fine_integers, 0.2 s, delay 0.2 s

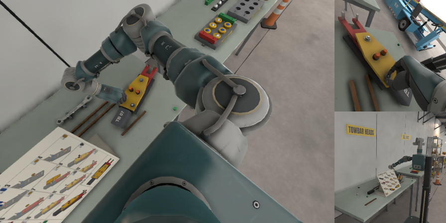R 464 -102 63, -1 0 -100, -77 -64 1, 3, tips 14 35 124, 16 62 125, 6 45 63, -10 43 56, -22 42 51. Base. Head -49 69. Camera 91 -45 638, 23 -27 -93, -76 -65 0
46356,-10226,6318,28351,-13379,-129,333,1435,3497,12431,1575,6200,12536,647,4460,6274,-1010,4253,5606,-2187,4167,5087,0,0,0,-8593,12002

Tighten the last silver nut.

46364,-10361,6260,19823,-24249,-60,0,1779,5266,11839,1809,4625,12004,645,4463,6266,-1020,4273,5580,-2136,4134,5072,-4,-13,1,-8583,12002
